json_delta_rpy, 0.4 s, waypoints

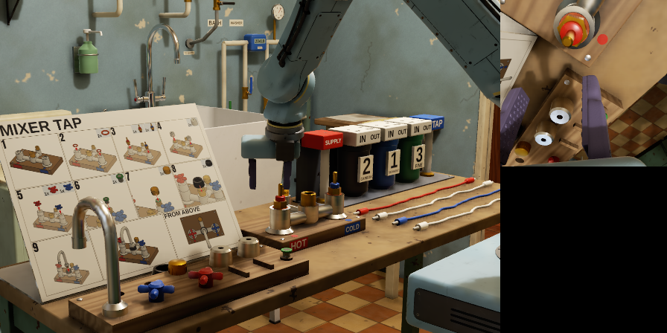R 518 105 109, 13 -13 -98, -71 -70 0, 50. Base. Camera -324 1041 399, 69 -69 -20, -71 -70 0

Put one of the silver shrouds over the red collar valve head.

{"arm": {"position": {"x": -3.2, "y": 35.8, "z": -13.9}, "rotation": {"roll": -9.2, "pitch": -9.0, "yaw": 36.1}}, "base": {"forward": 0.0, "left": -0.1, "turn_left": 0.0}}
